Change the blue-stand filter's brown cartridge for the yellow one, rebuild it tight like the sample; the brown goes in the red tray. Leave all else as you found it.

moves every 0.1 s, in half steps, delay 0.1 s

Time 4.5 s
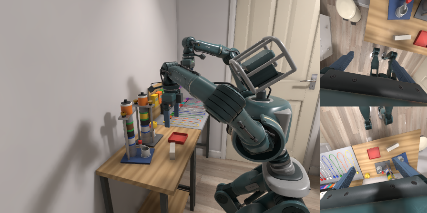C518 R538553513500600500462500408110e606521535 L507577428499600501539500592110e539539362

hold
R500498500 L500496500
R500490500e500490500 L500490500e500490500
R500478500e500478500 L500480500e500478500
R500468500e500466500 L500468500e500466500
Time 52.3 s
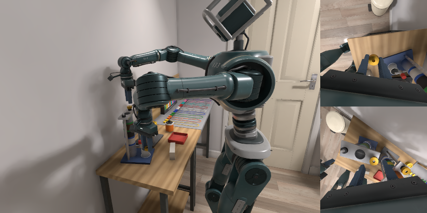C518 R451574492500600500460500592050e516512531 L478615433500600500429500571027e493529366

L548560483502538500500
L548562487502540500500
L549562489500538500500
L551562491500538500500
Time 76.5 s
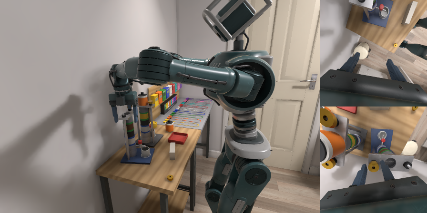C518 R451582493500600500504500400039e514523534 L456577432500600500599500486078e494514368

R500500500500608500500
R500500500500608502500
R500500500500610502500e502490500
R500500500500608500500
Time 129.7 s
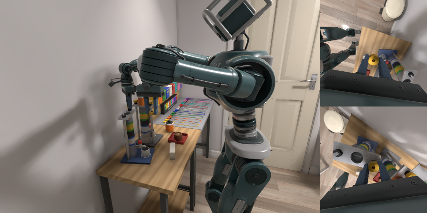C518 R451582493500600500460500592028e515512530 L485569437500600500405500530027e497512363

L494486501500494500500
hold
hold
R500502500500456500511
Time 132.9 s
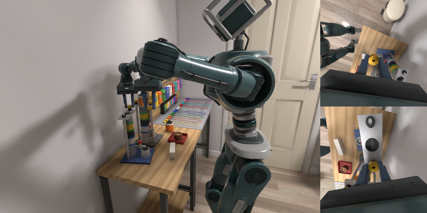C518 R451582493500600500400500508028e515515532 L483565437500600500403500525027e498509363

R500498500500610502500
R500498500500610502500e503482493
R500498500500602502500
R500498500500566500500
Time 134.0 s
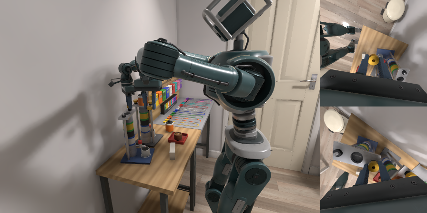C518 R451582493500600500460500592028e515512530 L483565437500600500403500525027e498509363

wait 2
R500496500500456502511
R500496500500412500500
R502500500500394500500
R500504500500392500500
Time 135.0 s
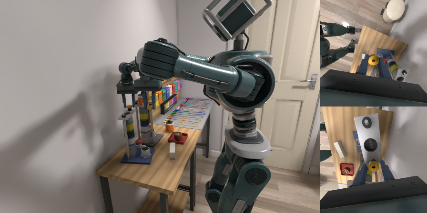C518 R451581493499600500400499496039e515515532 L483565437500600500403500525027e498509363

R500500502502392498500
R502500500502390500500
R500500500500390500500e500504502
R500500500500392498500
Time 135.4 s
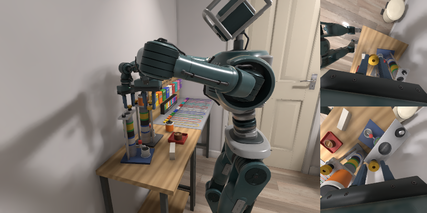C518 R451581493500600500433500426039e515518533 L483565437500600500403500525027e498509363

R500500500500392500500
R500502498500390500500
R500500500502390500500
R500498500502406500479
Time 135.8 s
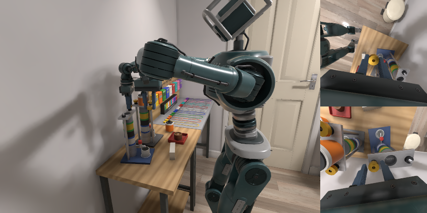C518 R451582493500600500506500400039e515520534 L483565437500600500403500525027e498510363

R500500500500478500500
R500502500500560500500
R500500500500602500500e501488496
R500500500498610500500
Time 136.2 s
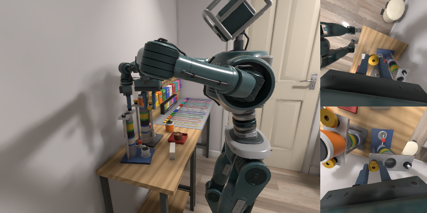C518 R451581493500600500505500400028e514520534 L484565437500600500403500525027e498509363

R500500500498610500500
R500500500500610500500
R500500500500608502500
R500500500500608502500e501486496
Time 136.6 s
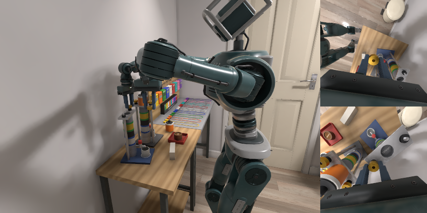C518 R451581493500600500432500427028e515518533 L483565437500600500403500525027e498509363

R500500502498610500500
R500500502498610502500
R500500502500610502500
R500500502500608500500e501484492
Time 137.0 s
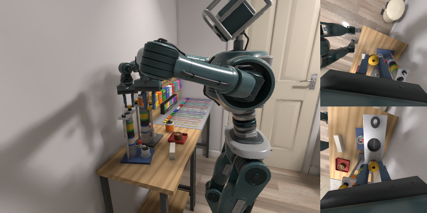C518 R451582493500600500400500498028e515516532 L483565437500600500403500525027e498510363

R500500502500608500500
R500500502500610500500
R500500502500610500500
R502500502500604500500
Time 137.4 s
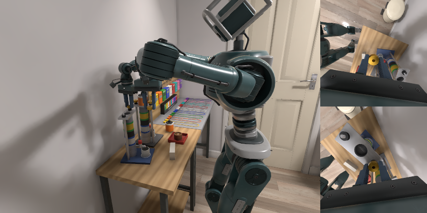C518 R451582493500600500428500569028e515513531 L483565437500600500403500525027e498510363

R502500500500566500500
R502500500500524500500
R502500500500504500500
hold
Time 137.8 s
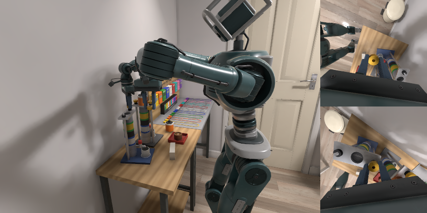C518 R451582493500600500460500592028e515512530 L483565437500600500403500525027e498510363

R502500502500492500511
R502500502500456500500
R500500500502416500500
R500500498502394500500
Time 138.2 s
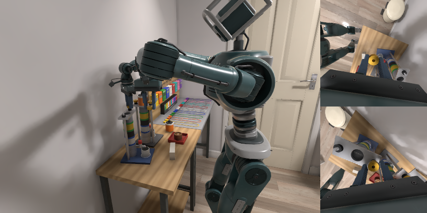C518 R451582493500600500442500582039e515513531 L484565437500600500403500525027e498510363

R500500498500390500500e499508504 L500500500
R500500502500392498500
R500500502500392500500
R500500500500390500500
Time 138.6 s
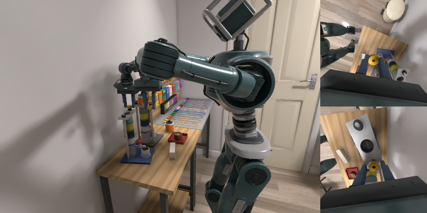C518 R451582493500600500401500516039e515515532 L484565437500600500403500525027e498509363

R500500500500390500500
R500500500502392500500
R500500500502390500500e500502500
R500500500500390500500
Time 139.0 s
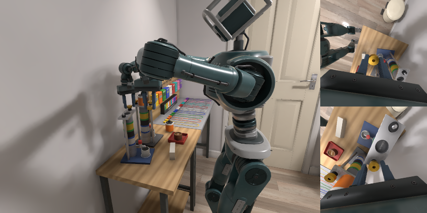C518 R451582493499600500419500441039e515518533 L484565437500600500403500525027e498510363

R500500498500392498500
R500500500502392498500
R500502500502390500500
R500500500500390500500
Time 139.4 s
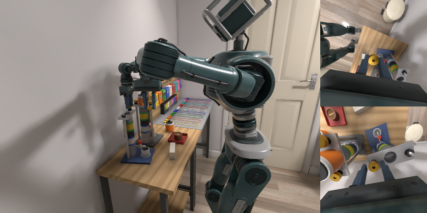C518 R451582493500600500486500401039e515519533 L484565437500600500403500525027e498510363

R500500500500406500479
R500500500500480500500
R500500500500558500500
R500500500500600500500e501486496
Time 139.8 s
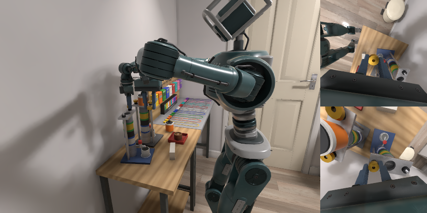C518 R451582493500600500523500403029e514521534 L484565437500600500403500525027e498510363

R500500500500610500500
R500500500500612500500
R500500500500610502500
R500500500500608502500
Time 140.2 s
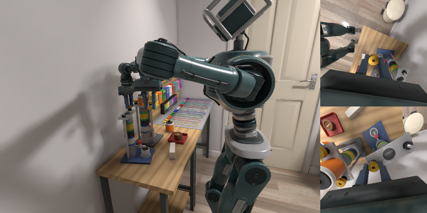C518 R451582493500600500447500415028e515519533 L483565437500600500403500525027e498509363

R500500502498608500500
R500500502498610500500e502488498
R500500502500608502500
R500500502500610502500
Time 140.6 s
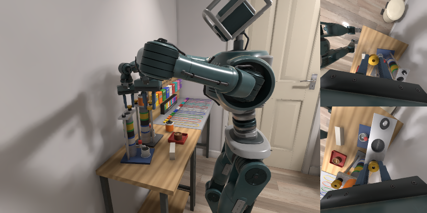C518 R451582493500600500402500478028e515517532 L483565437500600500403500525027e498509363

R500498502500608502500
R500498502500610502500e503484495
R500498502500608502500
R500498502500610502500
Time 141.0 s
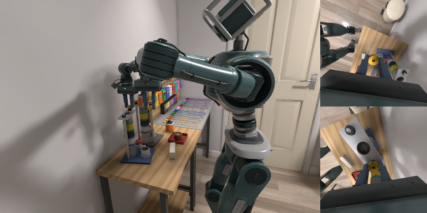C518 R451582493500600500416500554028e515515531 L483565437500600500403500525027e498510363

R502498502500602500500
R502498502500566500500
hold
R502498502500504500500
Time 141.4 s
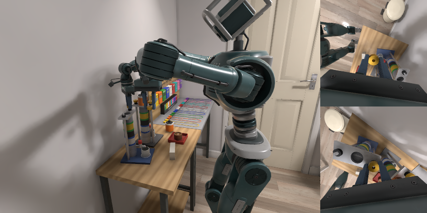C518 R451582493500600500460500592028e515513530 L483565437500600500403500525027e498510363

hold
hold
R502498502500456500510
R502498502502410500500e501504504
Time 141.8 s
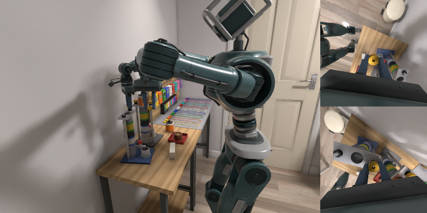C518 R451582493500600500458500591028e515513530 L483565437500600500403500525027e498510363

R500500500502390500500
R500500498500390500500
R500502500500392500500
R500500500500392500500
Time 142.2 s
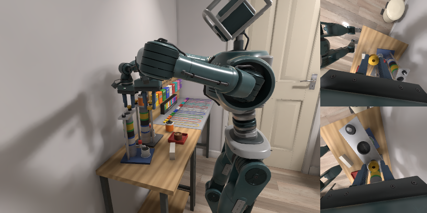C518 R451582493500600500406500535038e515515531 L483565437500600500403500525027e498509363

R500500500500390500500
R500500500500390500500e498506502
R500502500502392498500
R500500500502392500500
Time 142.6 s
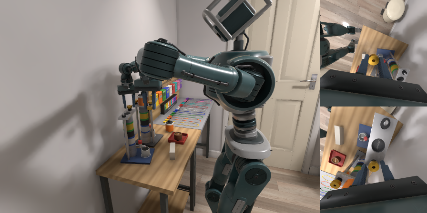C518 R451582493500600500410500457038e515517533 L484565437500600500403500525027e498510363

R500500500500392500500
R500500500500392500500
R502500500502390498500
R500500500502390500500
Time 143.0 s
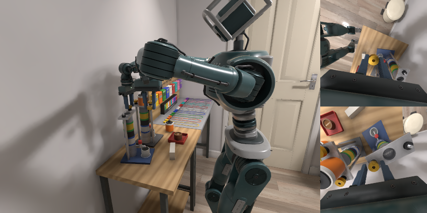C518 R451582493500600500467500406038e515519533 L484565437500600500403500525027e498510363

R500500500500390500500e500502502
R500500500500406498479
R500500500500480500500
R500500500500560500500
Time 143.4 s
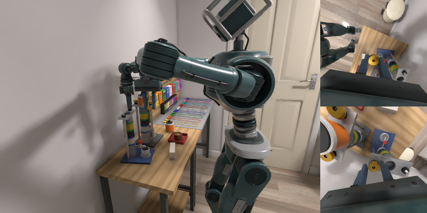C518 R451582493500600500535500406031e514520534 L484565437500600500403500525027e498510363

R500500500500600500500
R500500500500610500500
R500500500500610500500
R500500500500608500500e501488496
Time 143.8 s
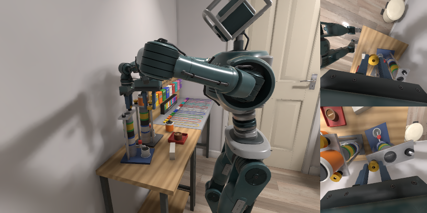C518 R451582493500600500466500406029e514520533 L484565437500600500403500525027e498510363

R500500500500610502500
R500500500500608502500
R500500500498610500500
R500500500498610502500
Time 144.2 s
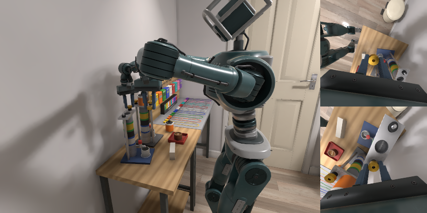C518 R451582493500600500409500458029e515518532 L483565437500600500403500525027e498509363

R500500500500610502500e503484495
R500500500500608502500
R500500500500608502500
R500500500500610502500
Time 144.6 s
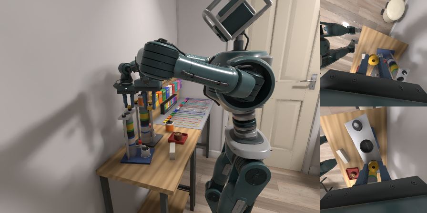C518 R451582493500600500407500536029e515515531 L484565437500600500403500525027e498510363

R500500500500610502500
R500500500500602502500e503482493
R500500500500564502500
R500500500500524502500
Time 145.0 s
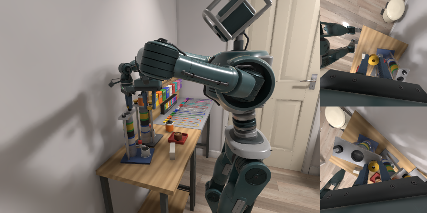C518 R451582493500600500456500590029e515513530 L483565437500600500403500525027e498509363

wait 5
R500502500
hold
hold
R500502500500456500510
R500502500502412500500
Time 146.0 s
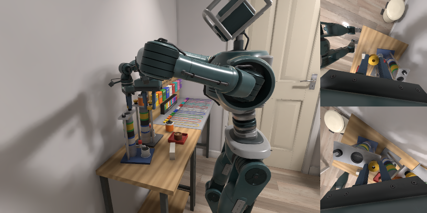C518 R451582493500600500460500592029e515512530 L484565437500600500403500525027e498509363

R500500500502394500500
R500500500500392500500
R500500500500390500500
R500500500500392500500
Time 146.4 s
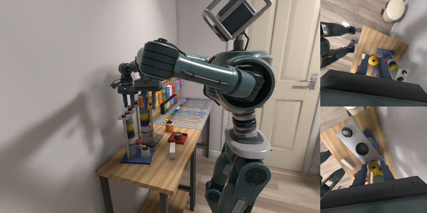C518 R451582493500600500410500544039e515515532 L484565437500600500403500525027e498509363

R500500500500392500500
R500500502502392500500e500504502
R500500500502390500500
R500500498500392500500
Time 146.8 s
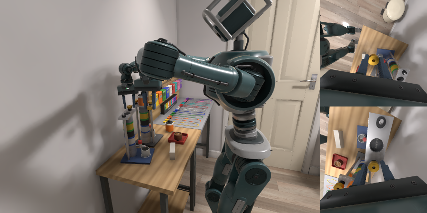C518 R451582493500600500406500467039e515517533 L484565437500600500403500525027e498510363

R500500500500390498500
R500500500500392498500
R500500500502390500500
R500500500500392500500
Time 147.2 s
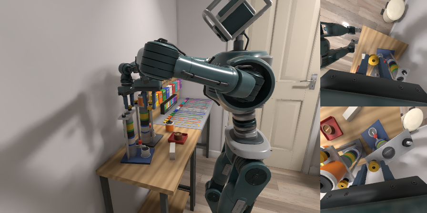C518 R451582493500600500458500409039e515520533 L484565437500600500403500525027e498510363

R500500500500390500500e500502502
R500502502500406500479
R500500500500478500500
R500500500500560500500
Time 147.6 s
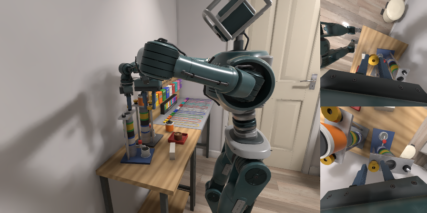C518 R451582493500600500532500405037e515521534 L483565437500600500403500525027e498509363

R500500500500602500500
R500500500500608500500
R500500500500608500500
R500500500500610500500e501488496
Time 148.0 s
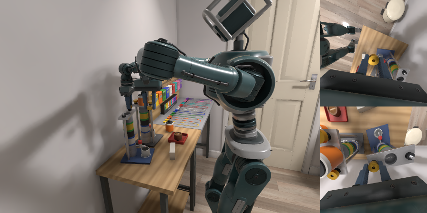C518 R451582493500600500475500403029e515520534 L484565437500600500403500525027e498510363

R500500500500608500500
R500500500500608500500
R500500500500610502500
R500500500500610502500e503482495
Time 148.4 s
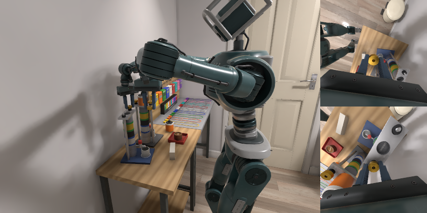C518 R451582493500600500414500450029e515518533 L484565437500600500403500525027e498509363

R500500500500610502500
R500498502498608502500
R500498502498610502500
R500498502500610502500
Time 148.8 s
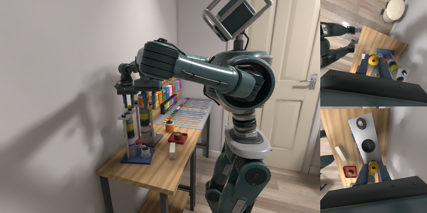C518 R451582493500600500404500527029e515515531 L483565437500600500403500525027e498509363

R500498500500610502500
R500498500500602502500
R502498500500564500500
R502498500500524500500
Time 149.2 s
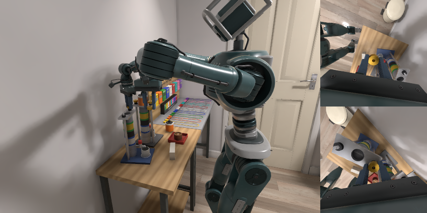C518 R451583493500600500450500587029e515514531 L483565437500600500403500525027e498509363

hold
hold
R502498500500456500510
R502498500500412500500e501504504
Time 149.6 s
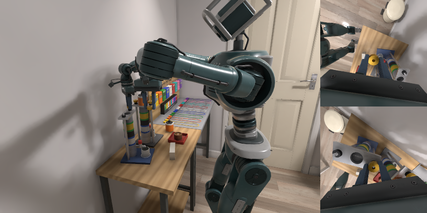C518 R451583493500600500460500592029e515513531 L483565437500600500403500525027e498509363

R500500500500390500500
R500500500502390500500
R500502502502390500500
R500500500500390500500
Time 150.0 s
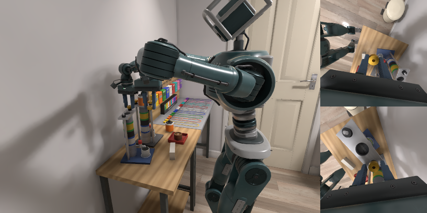C518 R451582493500600500410500544039e515515531 L484565437500600500403500525027e498509363

R500500500500390500500
R500500500500392500500
R500500500500392498500e500506502
R500500500502390500500
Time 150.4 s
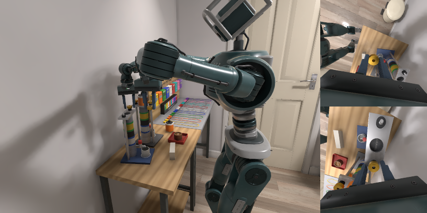C518 R451582493500600500406500467039e515518533 L484565437500600500403500525027e498509363

R500500500502390500500
R500502500500392500500
R500502500500392498500
R500500500500390498500
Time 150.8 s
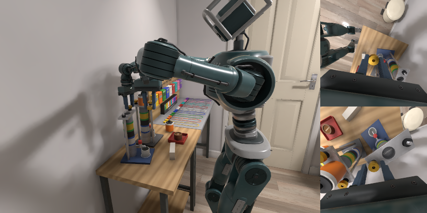C518 R451582493500600500458500409039e515520533 L484565437500600500403500525027e498509363

R500500500502392500500
R500500500502406500479e502502502
R500500500500480500500
R500498500498558500500
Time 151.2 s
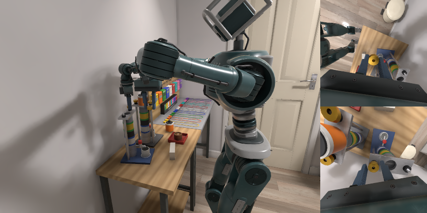C518 R451583493500600500531500405033e514521534 L484565437500600500403500525027e498509363

R500500500500600500500
R500498500500610500500e501486496
R500498500500608502500
R500498500500608502500
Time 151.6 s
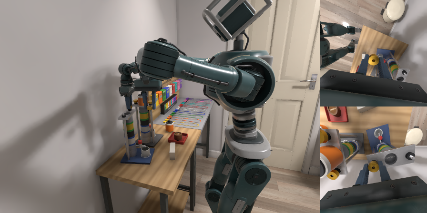C518 R451583493500600500475500403028e514520533 L483565437500600500403500525027e498509363

R500498500500610500500
R500498500498610500500
R500500500498608502500
R500500500500608502500e503484495
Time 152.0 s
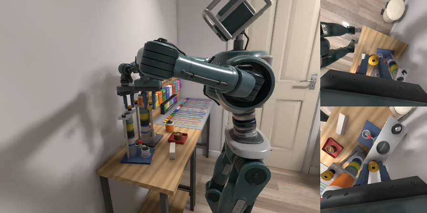C518 R451583493500600500413500450027e515518533 L483565437500600500403500525027e498509363

R500498500500608502500
R500498500500610502500
R500498500500610502500
R500498500500610502500
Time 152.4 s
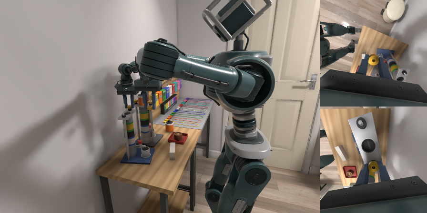C518 R451583493501600500404501526027e515516531 L483565437500600500403500525027e498510363

R500498500500608502500
R500498500500602502500e503484495
R500498500500566502500
hold
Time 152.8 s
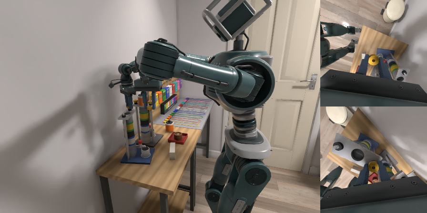C518 R451583493501600500450501587027e515514530 L483565437500600500403500525027e498509363

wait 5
R502496500
hold
hold
hold
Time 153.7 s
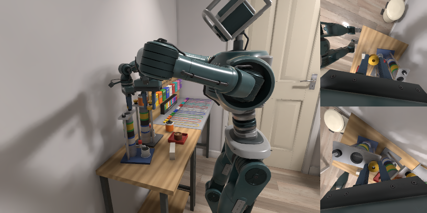C518 R451583493501600500460501592027e515513530 L483565437500600500403500525027e498510363

R500496500500456502512
R502496500500412502500
R502498500500392502500
R500502500502390500500
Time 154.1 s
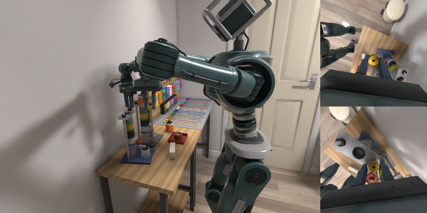C518 R451582493500600500427500569039e515514531 L484565437500600500403500525027e498509363

R498502500502392500500e498508500
R500500500500390500500
R502500500500390500500
R500502502502390500500
